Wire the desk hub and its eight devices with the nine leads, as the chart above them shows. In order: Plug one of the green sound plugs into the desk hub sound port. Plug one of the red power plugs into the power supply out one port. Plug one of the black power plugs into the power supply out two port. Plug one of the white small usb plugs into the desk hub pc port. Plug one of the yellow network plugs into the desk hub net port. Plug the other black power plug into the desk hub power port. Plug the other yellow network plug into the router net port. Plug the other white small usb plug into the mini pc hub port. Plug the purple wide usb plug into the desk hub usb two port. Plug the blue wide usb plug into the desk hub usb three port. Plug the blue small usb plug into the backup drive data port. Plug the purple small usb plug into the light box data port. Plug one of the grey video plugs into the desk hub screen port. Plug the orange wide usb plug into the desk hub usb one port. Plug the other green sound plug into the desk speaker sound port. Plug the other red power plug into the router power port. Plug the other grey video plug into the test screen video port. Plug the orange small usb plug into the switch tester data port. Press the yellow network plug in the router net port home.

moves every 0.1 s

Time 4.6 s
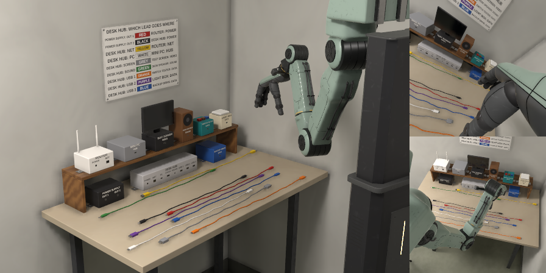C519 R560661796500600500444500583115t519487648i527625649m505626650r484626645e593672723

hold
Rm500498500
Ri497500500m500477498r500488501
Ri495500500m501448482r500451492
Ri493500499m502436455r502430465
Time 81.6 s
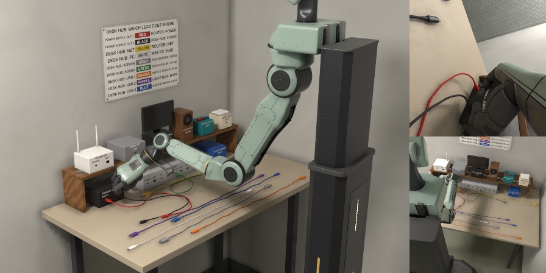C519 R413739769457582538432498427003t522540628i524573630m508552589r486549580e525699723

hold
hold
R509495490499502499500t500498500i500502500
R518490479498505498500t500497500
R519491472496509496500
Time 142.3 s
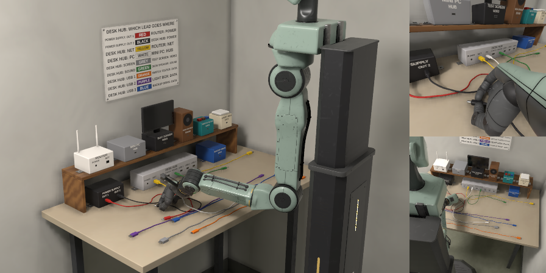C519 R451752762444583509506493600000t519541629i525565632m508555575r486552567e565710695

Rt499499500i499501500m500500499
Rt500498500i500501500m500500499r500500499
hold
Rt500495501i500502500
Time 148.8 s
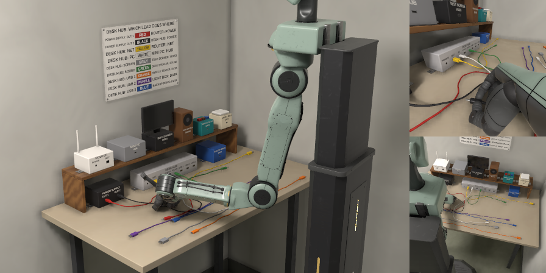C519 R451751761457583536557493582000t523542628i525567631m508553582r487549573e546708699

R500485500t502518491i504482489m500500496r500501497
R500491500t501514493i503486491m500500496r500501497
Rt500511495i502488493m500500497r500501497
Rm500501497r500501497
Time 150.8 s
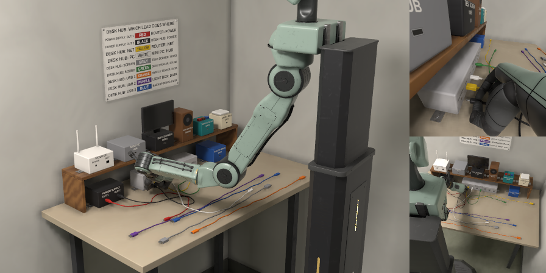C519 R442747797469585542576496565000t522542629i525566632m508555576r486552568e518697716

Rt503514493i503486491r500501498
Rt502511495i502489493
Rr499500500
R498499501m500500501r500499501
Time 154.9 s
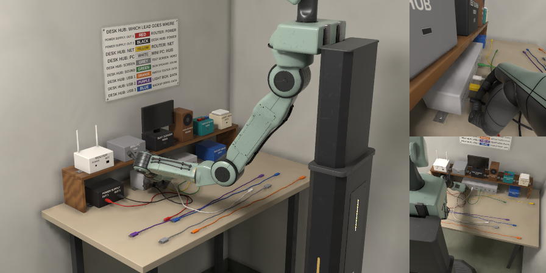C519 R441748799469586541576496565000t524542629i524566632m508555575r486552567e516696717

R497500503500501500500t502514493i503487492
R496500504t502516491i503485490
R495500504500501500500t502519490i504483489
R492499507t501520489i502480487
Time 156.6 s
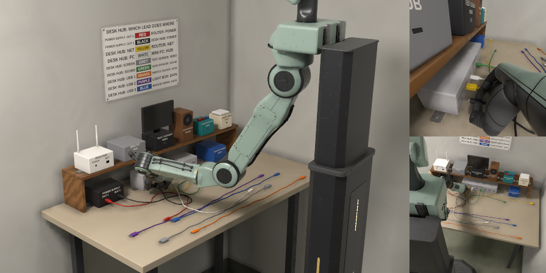C519 R442748798469586541576496565000t522542629i524567632m508555574r486552566e517697716

Rm500500501
R498498500r500500501
R496496501
R495497502499500499500
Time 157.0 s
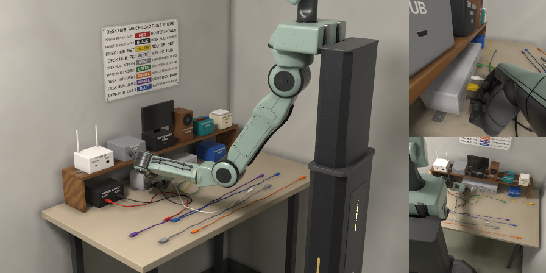C519 R441747798469586541576496565000t522542629i525567632m508555575r486553566e517696716

R496499502
R498500502500500500500
R498500502
R498499502
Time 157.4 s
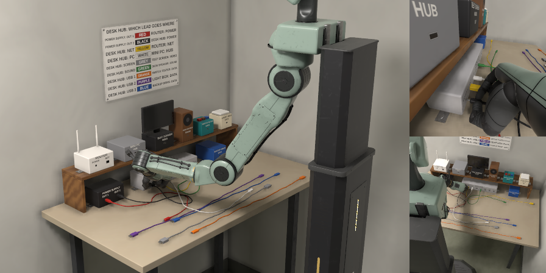C519 R440747799470586541576496565000t522542629i525567632m508555575r486553567e515695717

R498499502500501500500
R497500503500502500500t502512494i503487492r500499501
R496500503t503514492i503485490
R496500503t503516492i502483489
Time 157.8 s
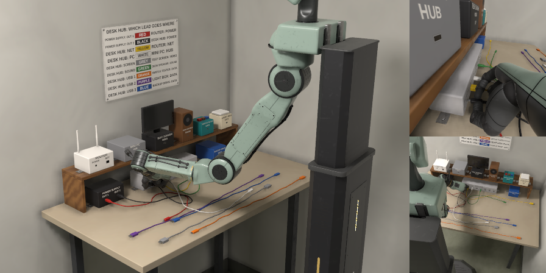C519 R440747799471586542577495564000t521543628i529566631m508555575r486552567e513694718

Rt505518490i500481487
Rt506521489i503479486
Rt507523487i505477483
Ri505477484
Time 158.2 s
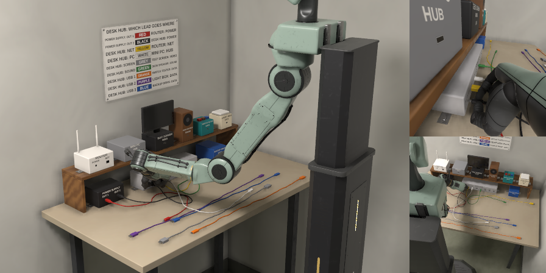C519 R439746799470586542577496564000t520542628i525567632m508555575r486552567e513694718

hold
hold
R497501503500501500500
R496501504
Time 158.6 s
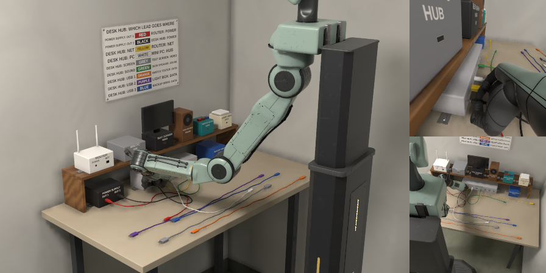C519 R439747799471586542578495563000t521542628i525566632m508555575r486552567e513693718

hold
R496500502
hold
hold
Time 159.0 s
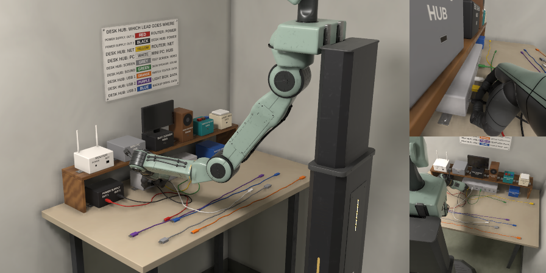C519 R439747800471586542578495563000t521542628i525566632m508555575r486552567e512693719

R496501503
R495501504
R495501504
R494502505
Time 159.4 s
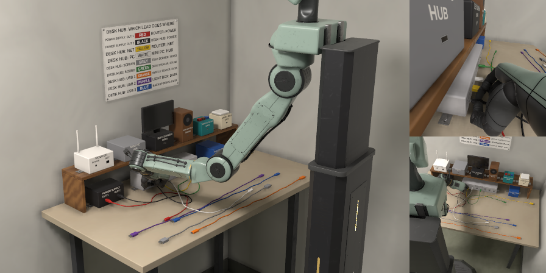C519 R439747800471586542578495563000t521542628i525567632m508555575r486552567e511693719

R493502506
R492501506t505523487
R491501506
R491502506499500501500
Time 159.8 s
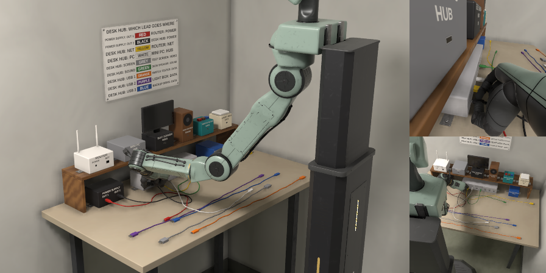C519 R438746801472586542578495562000t519543628i525567632m508555575r486552567e510692719

R491502506
R491502506
hold
hold
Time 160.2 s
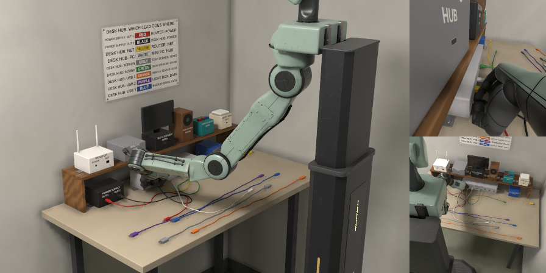C519 R438746801472586542579495562000t518543628i525567632m508555575r486552567e509691720

hold
R496502501t507521489i505478484m500499501
R498502499t506512494i503488491m500499506r500498505
R499502498t504501499i500501496m500498512r500499506
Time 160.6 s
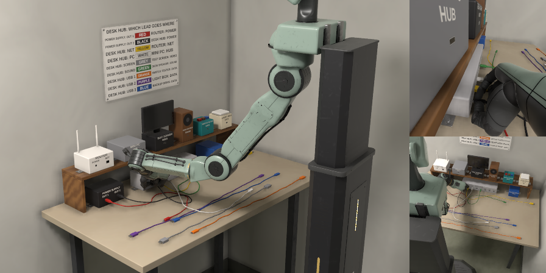C519 R438747801471586542578496562000t520544627i527567632m508553579r486550570e510692720

R499500499500500500500t503496501i499507499m499500509r500497509
R502493497t502495502i497507500m499500507r500498509
R507487494t502495502i498506500m500500504r500499507
R509484493t501498501i499502500r500500503
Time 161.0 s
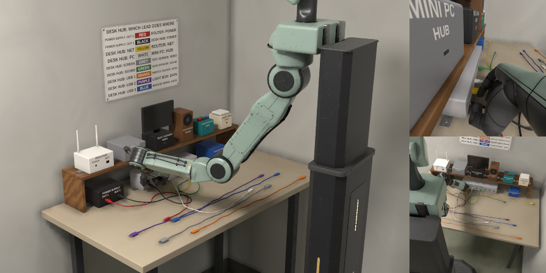C519 R439743799471586542578496562006t523539629i524575630m508553589r486548580e512693719

R509485493i499499500
R505491496
R501498499t499501500i500499500
hold
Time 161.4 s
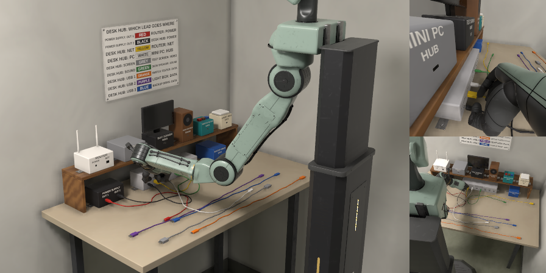C519 R441740798471586542578496562005t522539629i524574631m508552589r486548580e515695717

hold
R502505499501497501500
R504510497502494503500
R505514496502493504500
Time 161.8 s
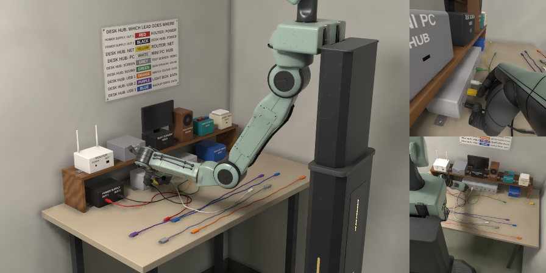C519 R442743797466584542575497567005t522539629i524574631m508552589r486548580e518697716

R504515496502493504500
R502515498501495503500
R501513499
R500508500
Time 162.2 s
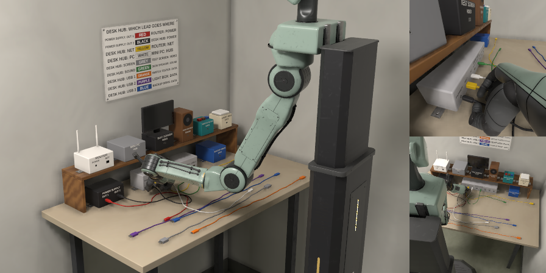C519 R443748796461583541571498571004t522539629i524574631m508552589r486548580e524700713

hold
hold
Rt500501500i500498500
Rt500504500i500495500
hold
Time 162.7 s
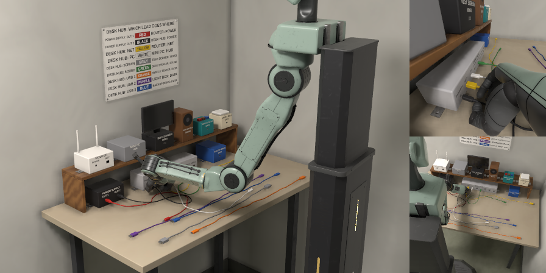C519 R443749796462583541571498571001t522541629i524572631m508552589r486548580e524700713

Rt501504500i501495500
Rt501504500i501495500
Ri501495500
Rt500504500i501495500
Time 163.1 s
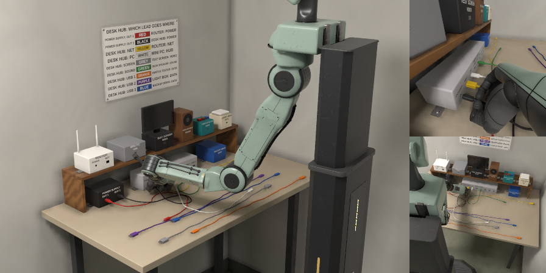C519 R443749796461583541571498571000t523545630i525566631m508553589r486548580e524700713

Rt500500499i500499499
Rt500504497i500495497m500500499r500500498
Rt500505497m500500497r500500497
Ri501495498m500500496r500500496
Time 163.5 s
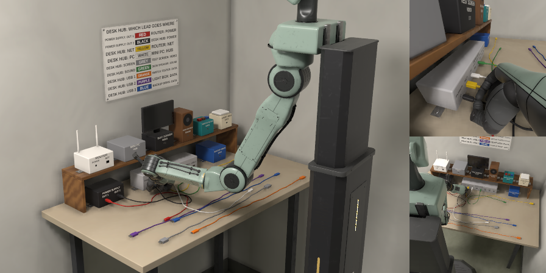C519 R443749796461583541571498571000t522546629i525565631m508553587r487548578e524700713

R500498500m500500496r500500497
R500496500r500501497
R498496501m500500498
R497498502
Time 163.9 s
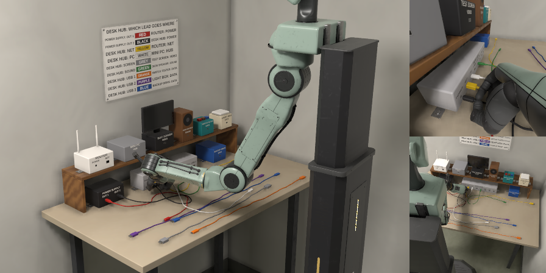C519 R443748796462583540571498571000t522546629i525565631m508553584r486549575e524700714

R496498503
R495498504t501506497i501495497m500500498r500501498
R494499504
R493499505t501507497i501493497m500500497r500501497
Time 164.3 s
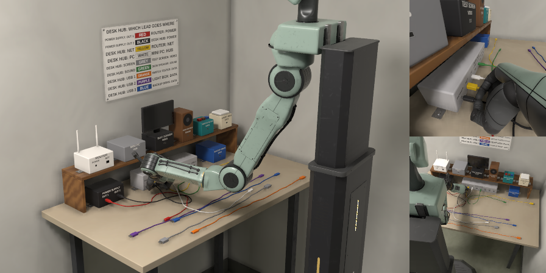C519 R442747796462583541571498570000t522546628i525565630m508553582r486550573e523700714

R493499506
R492499506t501507497i501492497m500501497r500500498
R491499506
R492499506t502509496i502491496m500501498r500501498
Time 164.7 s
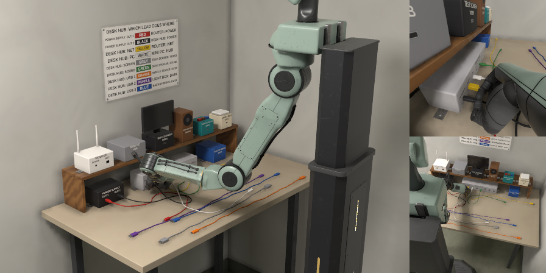C519 R441747797462583541571498570000t522546629i525565630m508554579r486550570e522699715

R492498505
R492498505m500500498r500501498
hold
hold
R495498502t501507496i501492496
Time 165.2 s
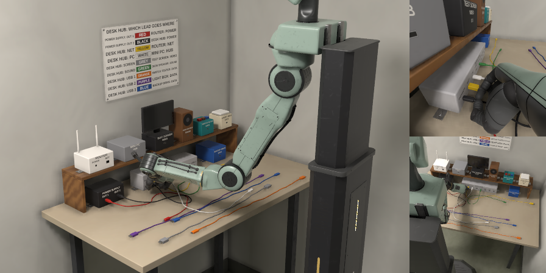C519 R442748797462583541571498570000t522547629i525565631m508554577r486552568e522699715

R498498499t501502498i500498498m500499505r500498504
R499498499t500496499i499505499m499501508r500499507
R500498499t500494500i499507500m499499511r500498510
R502493498t500493501i499507501m500499508r500498508
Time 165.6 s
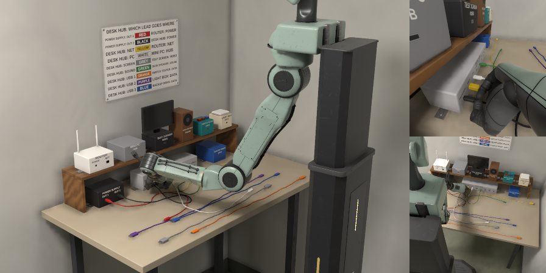C519 R441747797461583541571498571000t522544628i524569630m508553584r486550575e523700714

R504488497t500496501
R505486497t500499500i500501500m500500502
R504488497
R503493498
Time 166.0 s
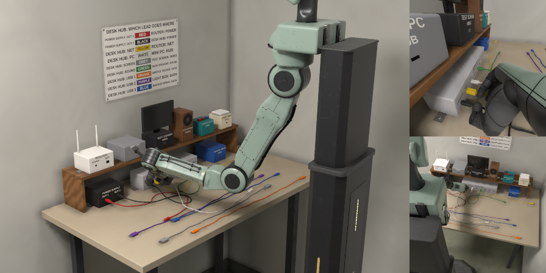C519 R443741796461583540571499571003t522540628i524573631m508552589r487548580e524701713

hold
R500500500
hold
R501499499t500498500i499501500
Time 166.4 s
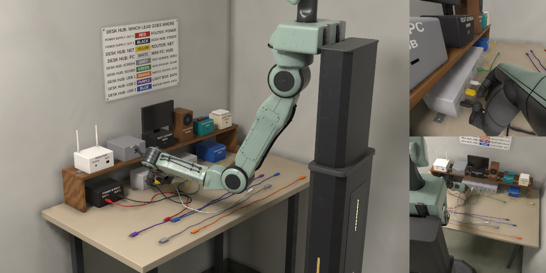C519 R443741795461583541571498571003t522540628i524573631m508552589r487548580e525701713

R511494494t500497500i499503500
R523490492
R535492502
R541496516501499500500
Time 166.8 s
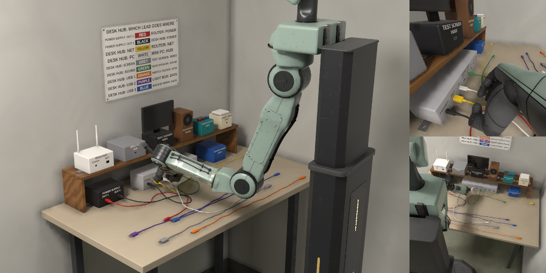C519 R455737795461583540570498571007t522538628i523576631m508552590r487548580e533704710

R543499525
R542500529
R541501529
R542501528
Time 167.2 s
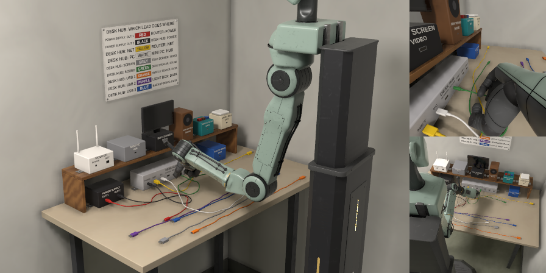C519 R474738808461583540570498572007t522538628i523576631m508552590r487548580e544707710

R542501528502500500500
R542501529
R541501529
R542501528501501499500
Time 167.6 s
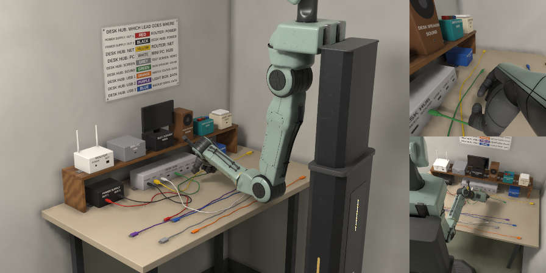C519 R492738821461582541569498572007t522538628i523576631m508552590r487548580e551708709

R542501529
R541501529
R541501528501500500500
R542501529502500500500
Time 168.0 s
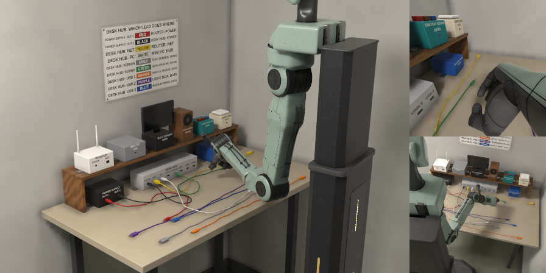C519 R508738832460582541569497572007t522538628i523576631m508552590r487548580e555708711

R542501529
R541501529501500499500
R541502529501500499500
R542502529
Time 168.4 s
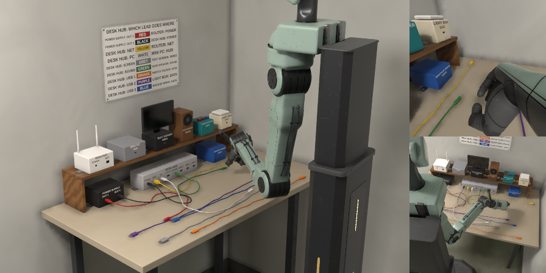C519 R529739847460582542569496573007t522538628i523576631m508552590r487548580e557708715

R542502529
R541502528
R541502529501500499500
R541502529
